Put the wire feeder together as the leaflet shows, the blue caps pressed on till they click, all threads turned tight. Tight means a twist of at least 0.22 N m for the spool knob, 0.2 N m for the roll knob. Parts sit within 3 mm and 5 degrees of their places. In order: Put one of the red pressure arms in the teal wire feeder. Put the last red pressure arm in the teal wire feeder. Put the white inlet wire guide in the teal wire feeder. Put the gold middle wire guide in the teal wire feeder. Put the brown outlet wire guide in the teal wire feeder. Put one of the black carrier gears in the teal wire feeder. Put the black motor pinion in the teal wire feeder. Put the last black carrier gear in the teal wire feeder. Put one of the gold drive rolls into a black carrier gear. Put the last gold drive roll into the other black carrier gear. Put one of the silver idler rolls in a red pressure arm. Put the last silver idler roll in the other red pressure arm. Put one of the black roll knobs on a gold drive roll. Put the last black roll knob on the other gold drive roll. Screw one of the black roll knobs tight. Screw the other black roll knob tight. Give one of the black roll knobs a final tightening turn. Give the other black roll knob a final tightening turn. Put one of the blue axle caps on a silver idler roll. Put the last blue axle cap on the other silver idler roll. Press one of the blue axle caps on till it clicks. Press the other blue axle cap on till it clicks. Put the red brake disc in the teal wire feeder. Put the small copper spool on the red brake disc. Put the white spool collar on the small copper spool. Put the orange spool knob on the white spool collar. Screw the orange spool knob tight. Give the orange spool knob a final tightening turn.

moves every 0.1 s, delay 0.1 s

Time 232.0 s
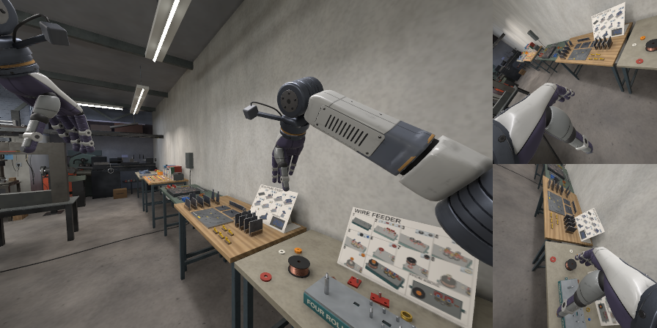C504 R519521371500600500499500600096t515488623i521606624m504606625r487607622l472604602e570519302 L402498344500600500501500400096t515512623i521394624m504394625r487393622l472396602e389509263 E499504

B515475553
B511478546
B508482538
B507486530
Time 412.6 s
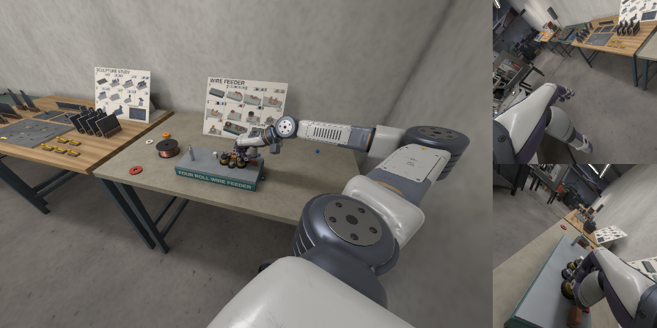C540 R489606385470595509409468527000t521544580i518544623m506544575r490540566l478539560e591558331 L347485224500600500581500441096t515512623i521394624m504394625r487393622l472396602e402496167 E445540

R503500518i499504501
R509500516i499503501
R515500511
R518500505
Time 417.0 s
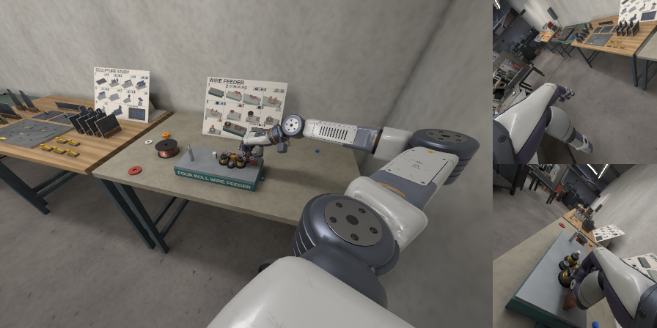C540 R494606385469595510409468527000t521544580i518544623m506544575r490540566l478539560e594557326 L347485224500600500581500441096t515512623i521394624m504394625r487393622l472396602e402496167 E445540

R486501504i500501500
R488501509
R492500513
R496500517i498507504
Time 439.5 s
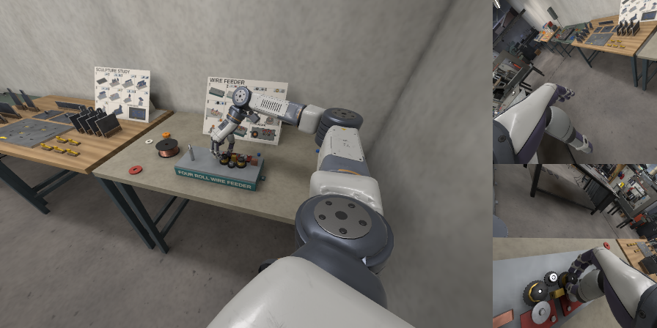C540 R474606392501600500409501459017t516531624i524563625m506563625r490541558l479540553e559559356 L347484224500600500581500441096t515512623i521394624m504394625r487393622l472396602e402495167 E445540

R501500500500521501500r500501498l500501499
R500500500500520500500
R500500500500520500500
R500500500501520500500r499502499l500501499
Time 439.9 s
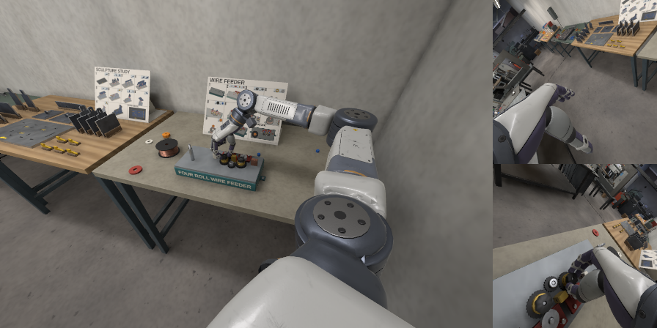C540 R474606392501600500401501485017t515530624i524563625m506563625r490542556l478541551e565558353 L347484224500600500581500441096t515512623i521394624m504394625r487393622l472396602e402495167 E445540

R500500500501520500500
R500500500500520500500
R500500500500520500500
R500500500500520500500
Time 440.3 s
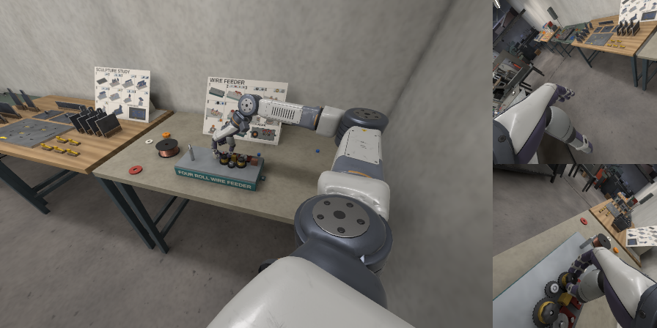C540 R474606392500600500401500512017t515530624i524563625m506563625r490543556l478542551e569557351 L347484224500600500581500441096t515512623i521394624m504394625r487393622l472396602e403495167 E445540

R500500500500520500500
R500500501500521500500
R500500501500521500500
R500500501500521500500
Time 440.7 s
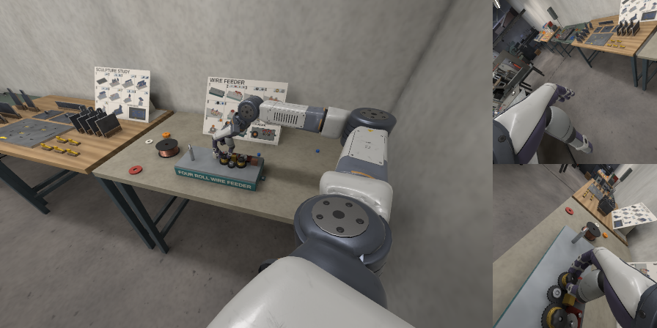C540 R474606392500600500406500535017t515530624i524563625m506563625r489543556l478542551e571557349 L347484224500600500581500441096t515512623i521394624m504394625r487393622l472396602e402495167 E445540

R500500501500520500500
R500500501500520500500
R500500501500520500500
R500500501500516500500
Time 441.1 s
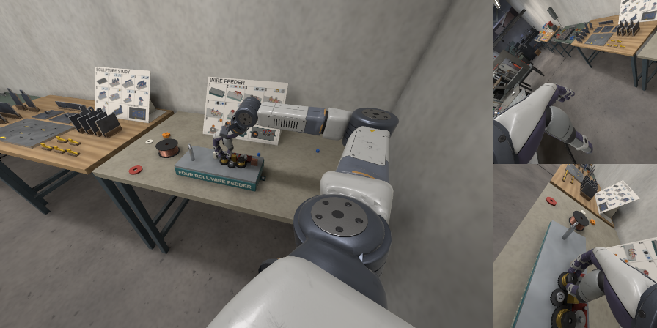C540 R474606392500600500419500559018t514530624i524563625m506563625r489543556l478542551e572556349 L347484224500600500581500441096t515512623i521394624m504394625r487393622l472396602e403495167 E445540

R501500501500511500500
R501500501500508500500
R501500501500507499500
R501500501500507499500
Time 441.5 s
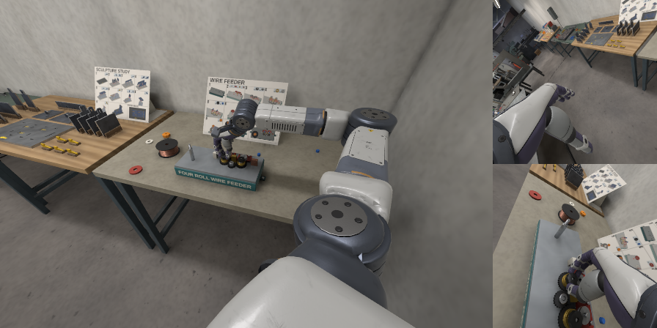C540 R474606392500600500431500573017t514530624i524562625m506563625r489543556l478542551e571557350 L347484224500600500581500441096t515512623i521394624m504394625r487393622l472396602e403495167 E445540

R501500501500507500500t504523492m500488495
R501500501500512500500
R501500501500516500500
R501500501500515499500t506523492
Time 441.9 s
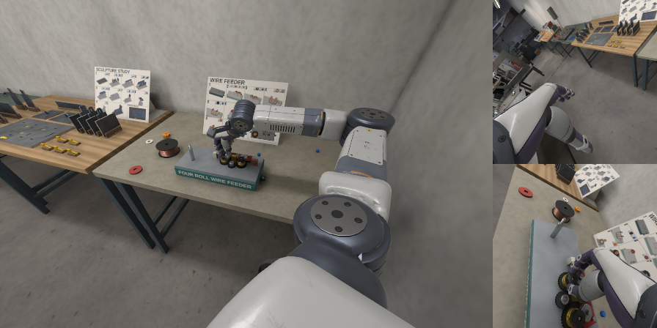C540 R474606392500600500441500581017t513530624i524562625m506563625r489543556l478542551e569557351 L347484224500600500581500441096t515512623i521394624m504394625r487393622l472396602e403495167 E445540

R501500501500511499500
R501500501500508500500
R501500501499507500500t508523492
R500500500500500500500
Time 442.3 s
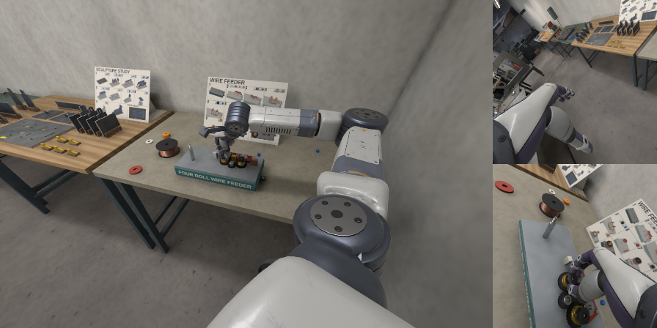C540 R474606392500600501452499588017t512530624i524562625m506563625r489543556l478542551e568558351 L347484224500600500581500441096t515512623i521394624m504394625r487393622l472396602e403495167 E446540

hold
hold
hold
hold
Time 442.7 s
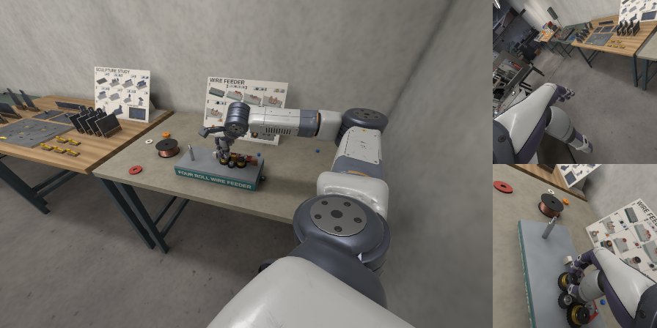C540 R474606392500600501452499588017t513530624i524562625m506563625r489543556l478542551e568558351 L347484224500600500581500441096t515512623i521394624m504394625r487393622l472396602e402495167 E445540

R500500500500506500500t508524491i497489496
R500500500500512500500
R500500500500516500500
R501500501500517500500
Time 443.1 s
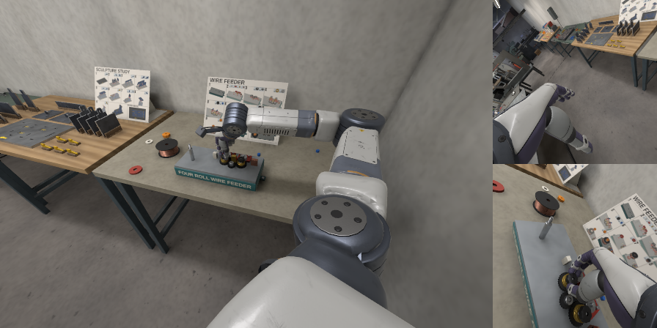C540 R474606392500600501463499593017t513530624i524562625m506563625r489543556l478542551e566558353 L347484224500600500581500441096t515512623i521394624m504394625r487393622l472396602e403495167 E445540

R501500501500517500500t509523492
R501500500500517500500
R501500500500511500500
hold
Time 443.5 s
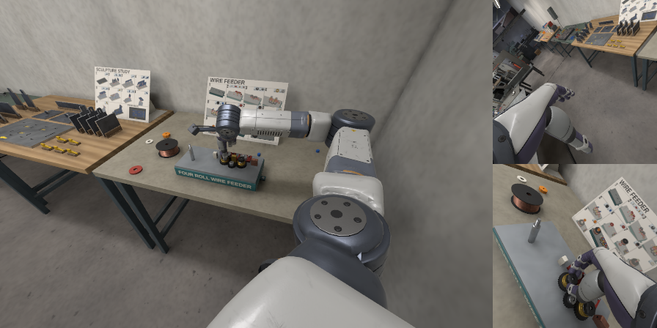C540 R474606392500600501483499598017t514530624i524562625m506563626r489543556l478542551e562560355 L347484224500600500581500441096t515512623i521394624m504394625r487393622l472396602e403495167 E445540

hold
R501500500500506500500
R501500500499510500500
R501500500499513500500
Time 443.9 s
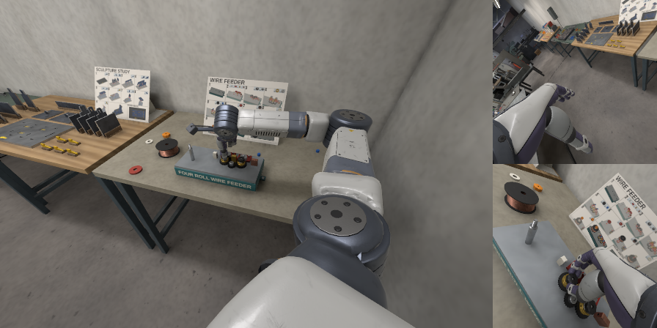C540 R474606392500600501489499599017t514530624i524562625m507563626r489543556l478542551e560560355 L347484224500600500581500441096t515512623i521394624m504394625r487393622l472396602e403495167 E445540

R501500500500512499500t510524491
R501500500500509499500
R501500500500504500500
hold
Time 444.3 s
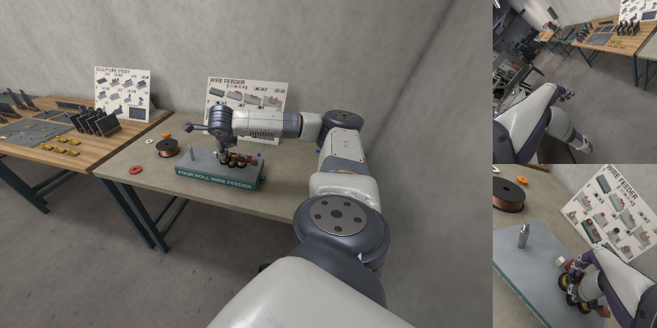C540 R474606392500600501500499600017t514530624i524562625m507563626r489543556l478542551e558561357 L347484224500600500581500441096t515512623i521394624m504394625r487393622l472396602e403495167 E445540

hold
Rt508518494i498492497m499490496
Rt503506499i499497499m500497499
Rt500499500i500501500m500501500
Rt500497500i500503500m500503500
Rt500496500i500504500m500504500
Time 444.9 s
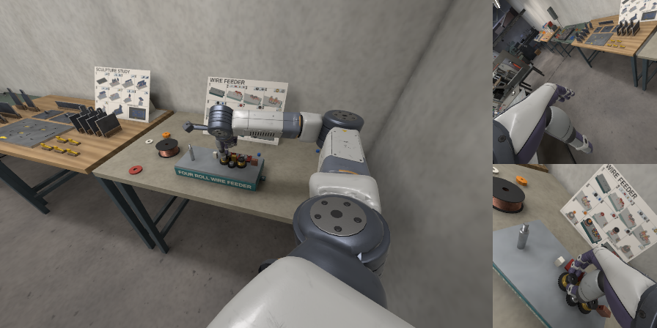C540 R474606392500600501500499600021t514528624i524563625m507565626r489543556l478542551e558561357 L347484224500600500581500441096t515512623i521394624m504394625r487393622l472396602e403495167 E446540

hold
Ri500502500
Rm500502500
R501499501m500502500
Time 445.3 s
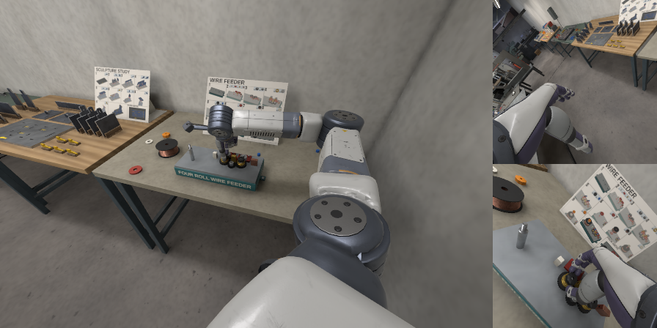C540 R474606392500600501500499600027t514525624i524567625m507567626r489543556l478542551e558561357 L347484224500600500581500441096t515512623i521394624m504394625r487393622l472396602e403495167 E445540

R505492502500501500500m500503500
R513484505500502500500i500499500
R530482510500504500500t501500500i499500500m500501500r500499502l500499501
R548485515500506500500i500501500m500499500r501496504l501497503
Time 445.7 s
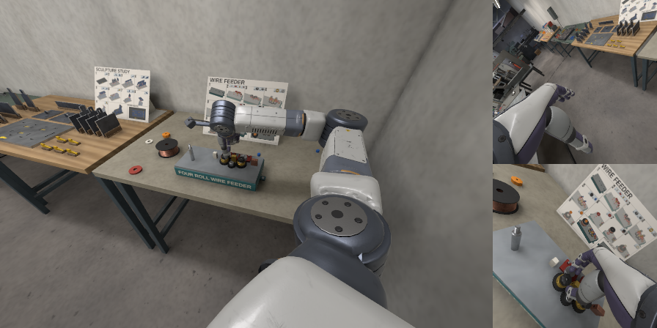C540 R480601394500600501503499600028t514525624i524567625m507570626r490543556l478542551e562559355 L347484224500600500581500441096t515512623i521394624m504394625r487393622l472396602e403495167 E445540

R561491519500509500500r500499505l500499504
R566494520500510500500r500499503l501499503
R567497521500511500500r500501505l501499505
R567499522500512500500e535490471
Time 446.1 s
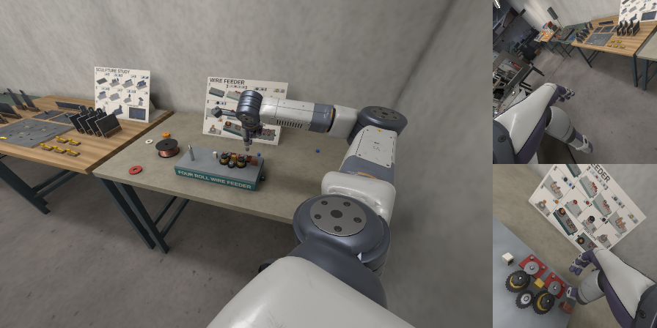C540 R504599401500600501516499599028t514525624i524568625m507569625r490541562l478539556e578554344 L347484224500600500581500441096t515512623i521394624m504394625r487393622l472396602e402495167 E445540

R567501522500512500500l500500504
R567502522500513500500r500500502l500500502
R567503521500513500500
R568505521500513500500r500499501
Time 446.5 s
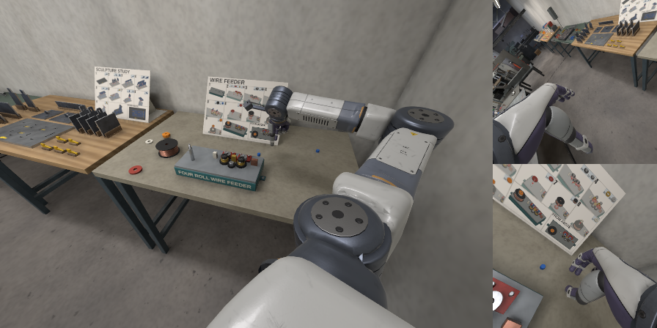C540 R527599409500600500530500595028t514525624i524568625m507569625r490541565l478539559e586551336 L347484224500600500581500441096t515512623i521394624m504394625r487393622l472396602e402495167 E445540

R567506521500513499500r500499501e515496481
R567508522500513499500e512498484
R566510521500512500500e508499489
R566512521500511500500e507499490
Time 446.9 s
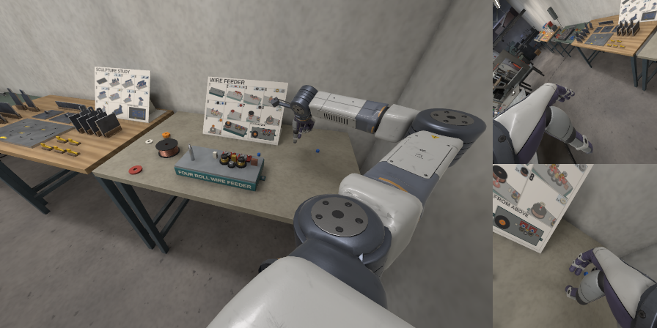C540 R553602417500600500546500589028t514525624i524568625m507569625r490540566l479539560e592549328 L347484224500600500581500441096t515512623i521394624m504394625r487393622l472396602e403495167 E445540

R562514520500509500500
R556516518500508499500
R543517514500506499500
R530516510501504499500
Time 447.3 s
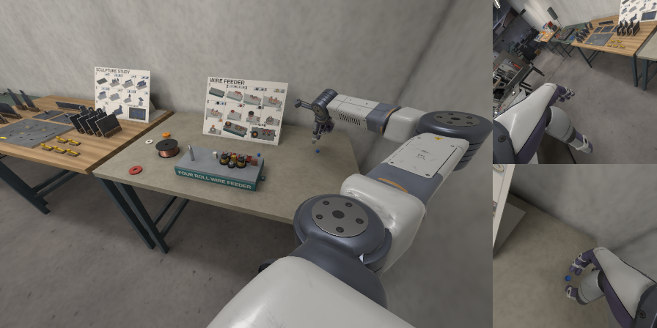C540 R579608425500600499557501582028t514525624i524568625m507569625r490540566l479539560e594549327 L347484224500600500581500441096t515512623i521394624m504394625r487393622l472396602e402495167 E445540

R516513505501502500500
R508510503
R504508501
R501505501
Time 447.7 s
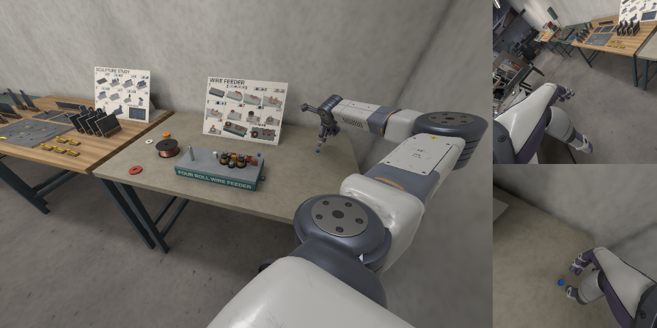C540 R584613426500600500559500581028t514525624i524568625m507569625r490540566l479539560e593549327 L347484224500600500581500441096t515512623i521394624m504394625r487393622l472396602e402495167 E445540

R500503500
hold
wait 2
Rt501499501i500502501m500499499
Rt500491502i498511503m499491494
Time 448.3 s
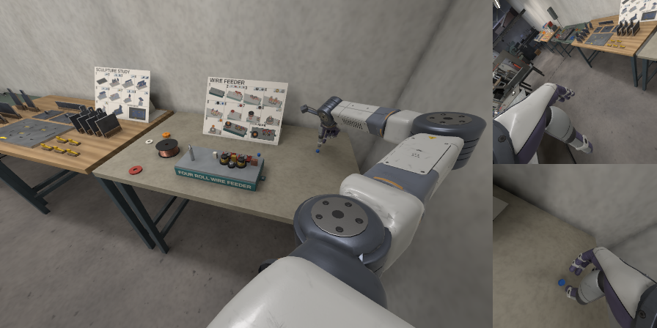C540 R584614426500600500559500581028t514525624i524568625m507569625r490540566l479539560e593549327 L347484224500600500581500441096t515512623i521394624m504394625r487393622l472396602e402495167 E445540

Rt500478502i496524502m498478477
Rt500469499i494531498m499478462
Rt500472497i494525496m498487463
Ri495515496m500497477
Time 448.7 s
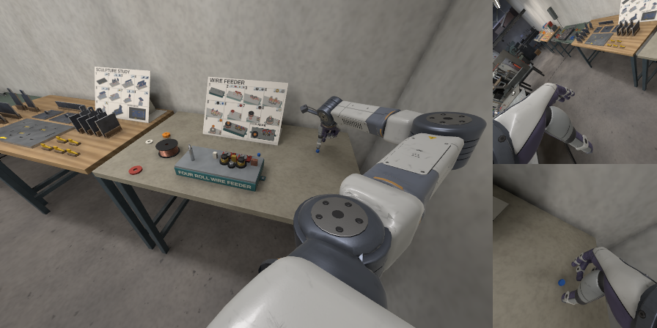C540 R584614426500600500559500581050t515504627i522591628m505548601r490540566l479539560e593549327 L347484224500600500581500441096t515512623i521394624m504394625r487393622l472396602e402495167 E445540

Rt500493498i496505498m501499488
Rm501499494
Rm501499496
hold
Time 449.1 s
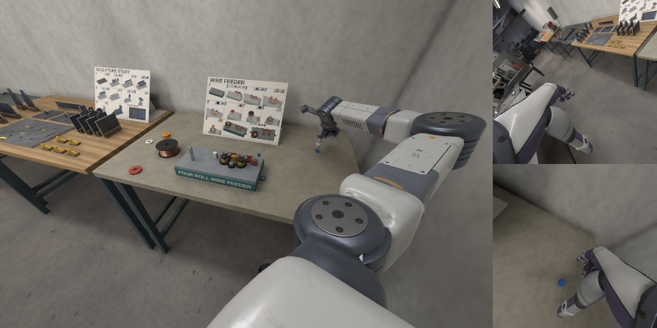C540 R584614426500600500559500581072t515488623i515606624m506543575r490540566l479539560e593549327 L347484224500600500581500441096t515512623i521394624m504394625r487393622l472396602e402495167 E445540

hold
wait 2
R500503500t500510502i500490502
R500506500t500516502i500483502
R499508500t500515501i500484501
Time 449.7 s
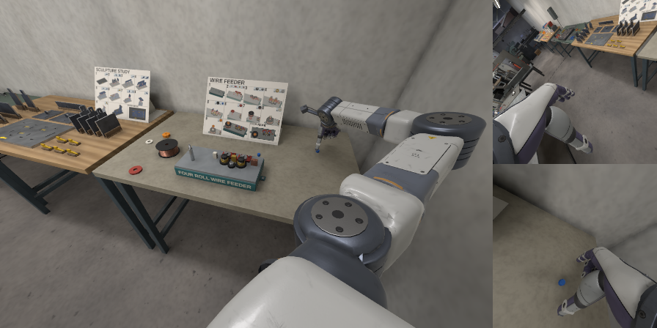C540 R584615426500600500559500581058t515497625i515596626m506543574r490540566l479539560e593549327 L347484224500600500581500441096t515512623i521394624m504394625r487393622l472396602e402495167 E445540

R499508501t500510500i500489500
R499508500t500509500i500489500
R500508500t500511500i500488500
R500508500t500510500i500489500
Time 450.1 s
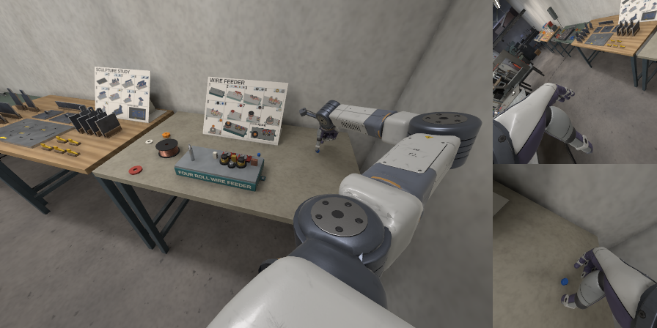C540 R583617426500600500559500581039t515509625i515582626m506543574r490540566l479539560e593550328 L347484224500600500581500441096t515512623i521394624m504394625r487393622l472396602e402495167 E445540

R500508500t500508500i500488500
R500508500t500508500i500494500
R500508500t500510500i500494500
R500508500t500502499i500494499
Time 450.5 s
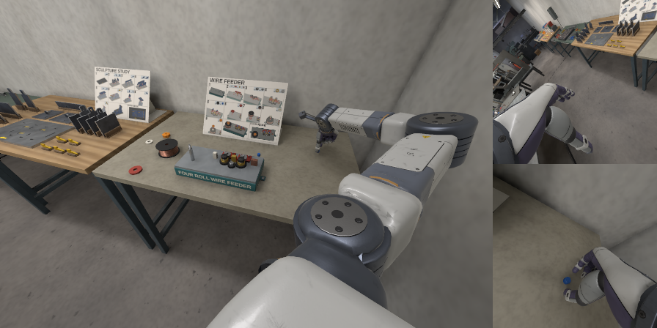C540 R583621426500600500559500581020t515522625i515570626m506543574r490540566l479539560e592550329 L347484224500600500581500441096t515512623i521394624m504394625r487393622l472396602e402495167 E445540

R500508500t501509498i502487497m500500498r500500498l500501498
R500508500t500505499i500495499m500501500r500500499l501500500
R500507500t501514497i501491497m500500498r500500498l501500498
Rt500499501i499507502m500500501r500500501l500500501
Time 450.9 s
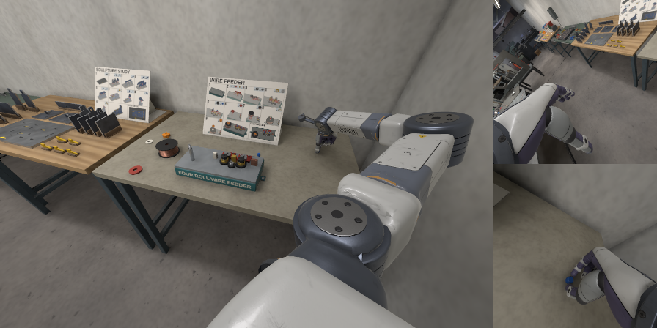C540 R583624426500600500559500581007t515530623i516560624m506544573r490540565l479539559e592550330 L347484224500600500581500441096t515512623i521394624m504394625r487393622l472396602e402495167 E445540

Rl500500501
Rt500494502i499509502
Rt500497500i500503500m500500501
Rt500499500
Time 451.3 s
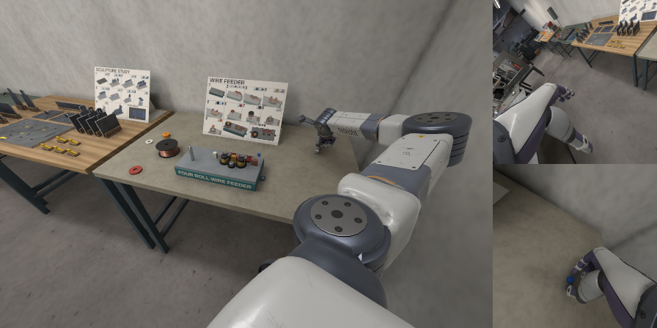C540 R583624426500600500559500581014t515526625i515568626m506543574r490540566l479539559e592550330 L347484224500600500581500441096t515512623i521394624m504394625r487393622l472396602e402495167 E445540

Rt500507500i500494500
Rt500506500i500496500
Rt500506500i500495500
Rt500505500i500494500
Rt500504500
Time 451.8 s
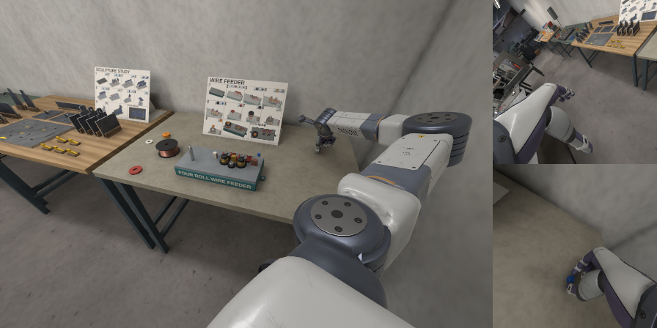C540 R583624426500600500559500581006t515532625i516563626m506543574r490540566l479539560e592550330 L347484224500600500581500441096t515512623i521394624m504394625r487393622l472396602e402495167 E445540

Rt500501500i500498500
Rt500505498i501495498m500500499
Rt501509497i502491497m500500497r500500497l500500498
Rt501512496i502489496l501500497
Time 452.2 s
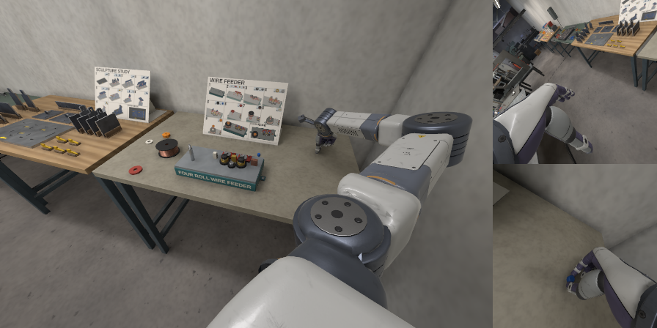C540 R583624426500600500559500581004t515533625i516560626m506543574r490540566l479539559e592550330 L347484224500600500581500441096t515512623i521394624m504394625r487393622l472396602e402495167 E445540

Rm500500497r500500497
R498494500499499500500t501512496i502489496m500500497r500500497l501501497
R495482499499497500500m500500497r500500497
R484471496500493500500i501488496m500500497r500500497l500500498
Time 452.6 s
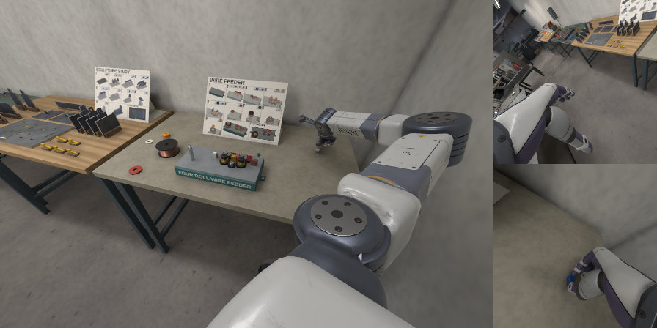C540 R583624426500600500559500581002t515534624i516560625m506544570r490540562l479539556e592550329 L347484224500600500581500441096t515512623i521394624m504394625r487393622l472396602e402495167 E445540

R467464491500488500500t501511497m500500497r500500497l500500498e507497490
R450464487500484500500e506499491
R439469485500481500500m500500497r500501498l500501498e504500494
R435476484500479500500
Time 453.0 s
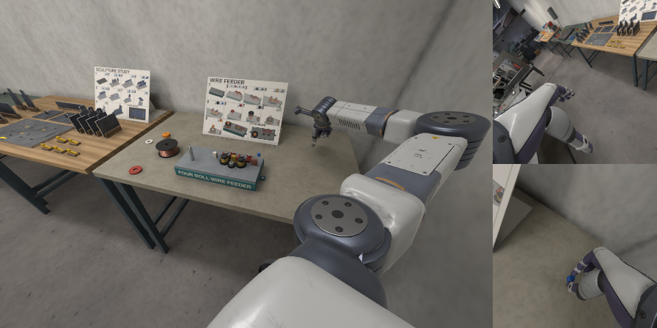C540 R572611424500600500547500588003t515534624i516560625m506544567r490540559l479540553e594549326 L347484224500600500581500441096t515512623i521394624m504394625r487393622l472396602e402495167 E445540

R433480483500477500500m500500497r499501498l500501498
R432484483499475501500
R431486483499474501500
R430488483500474501500m500501499r500502499l500501500
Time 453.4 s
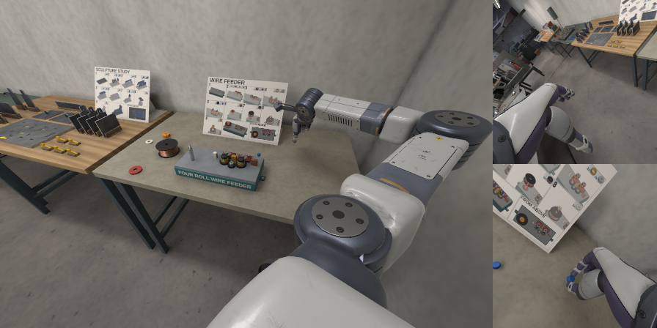C540 R543602416500600500514500599003t515534624i516560625m507544564r490541557l478541551e592549328 L347484224500600500581500441096t515512623i521394624m504394625r487393622l472396602e402495167 E445540

R430490482500474500500
R430492482500475500500e484510521
R430494482500475500500
R430496483500476501500
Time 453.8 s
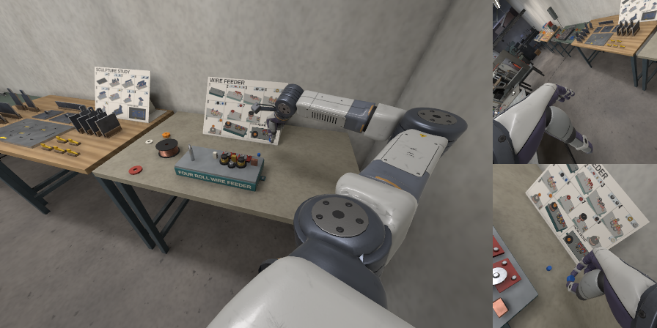C540 R519599411501600500484500599003t515534624i516560625m507545563r490543556l478542551e588551334 L347484224500600500581500441096t515512623i521394624m504394625r487393622l472396602e402495167 E445540

R431499482499478501500
R434502483499481501500
R441505485500485500500
R453508488500489500500
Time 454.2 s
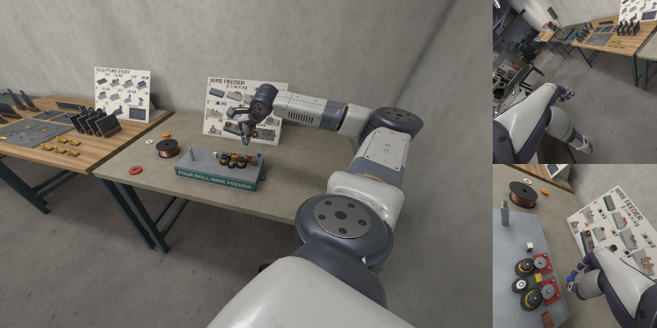C540 R489598403500600500452501588003t515534624i516560625m507545563r490543556l478542551e574555347 L347485224500600500581500441096t515512623i521394624m504394625r487393622l472396602e402496167 E445540

R467509492500493501500
R481509495
R491508498
R496506499500499500500
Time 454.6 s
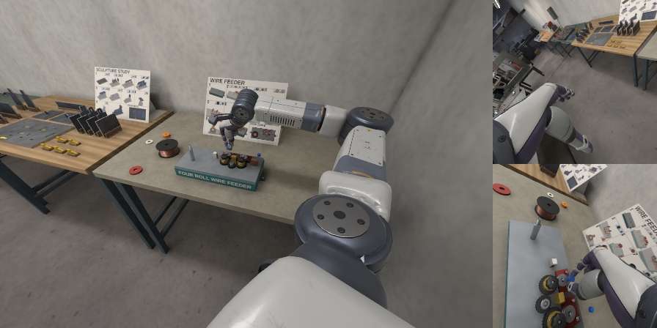C540 R477602400500600500445500584003t515534624i516560625m507545563r490543556l478542551e569557351 L347485224500600500581500441096t515512623i521394624m504394625r487393622l472396602e402496167 E446540

R499504500
R500502500500500500500
hold
hold
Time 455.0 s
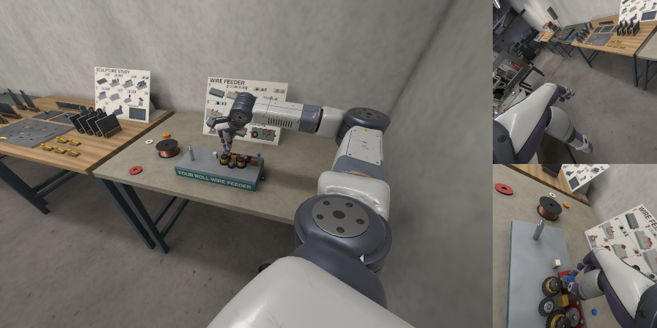C540 R476603400500600500445500583003t515534624i516560625m507545563r490543556l478542551e568557351 L347485224500600500581500441096t515512623i521394624m504394625r487393622l472396602e402496167 E445540

hold
R500501499501500499500
R501503499502500499500
R501505498502500499500
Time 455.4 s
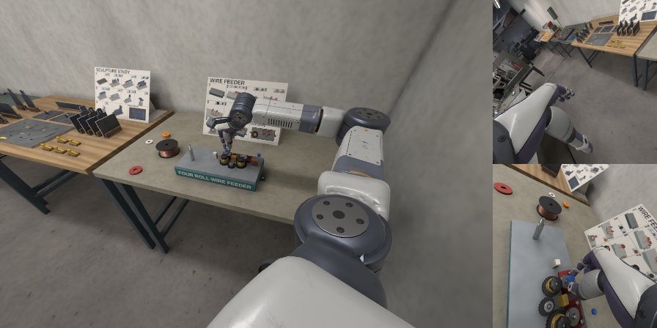C540 R476603400501600501445500583003t515534624i516560625m507545563r490543556l478542551e568557351 L347485224500600500581500441096t515512623i521394624m504394625r487393622l472396602e402496167 E445540

R501505499
R500505500
R500505500
R500505500
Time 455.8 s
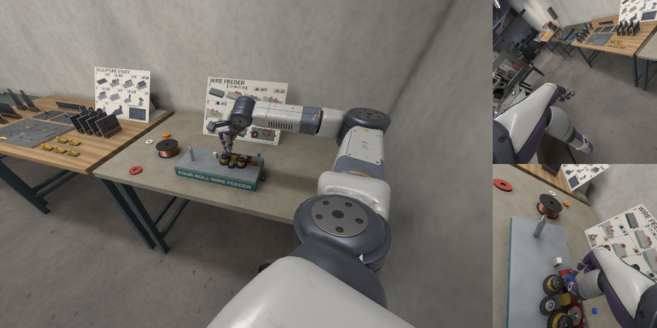C540 R477605400501600502445499583003t515534624i516560625m507545563r490543556l478542551e569557351 L347485224500600500581500441096t515512623i521394624m504394625r487393622l472396602e402496167 E445540

R500505500
R500504500
hold
hold
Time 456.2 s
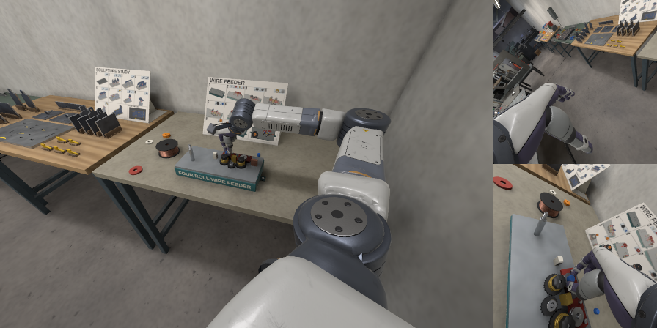C540 R477607400501600502445499583003t515534624i516560625m507545563r490543556l478542551e569557351 L347485224500600500581500441096t515512623i521394624m504394625r487393622l472396602e402496167 E445540

Rt501507498i501493498
Rt500501500i500499500
Rt500498500i500502500
R500501500t500496500i500504500
Rt500496500
Rm500500501
Rt500498500m500500502r500497503l500500503
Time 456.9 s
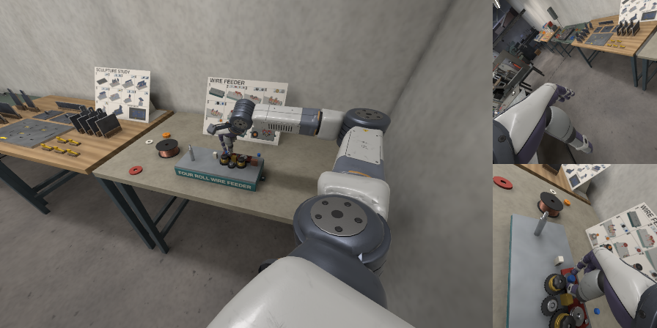C540 R477607400501600502445499583009t515530625i516564625m507545563r490543556l478542551e569557351 L347485224500600500581500441096t515512623i521394624m504394625r487393622l472396602e402496167 E445540

Rm500499507r500498506l501498505
R502497501m500499505r500499504l501497504
R506491504m500498505r500500503l501498504
R516488510m500499504r500500502l500499503
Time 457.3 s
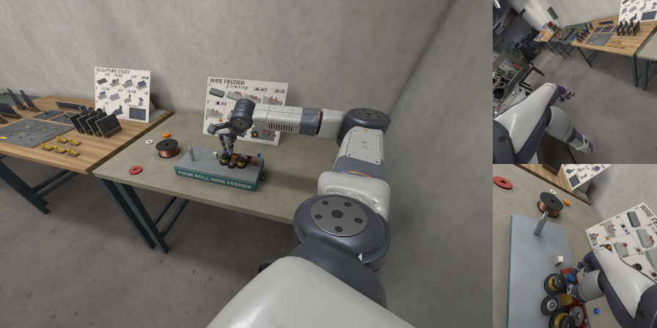C540 R478606400501600502445499583010t515529624i516565626m507543569r490541561l479539556e569557350 L347485224500600500581500441096t515512623i521394624m504394625r487393622l472396602e402496167 E445540

R531491519500499500500l500500502
R545498527499498500500r500500502l500500502
R555505533499497501500m500501502r500500502
R556511534499498501500r500500502e522496483
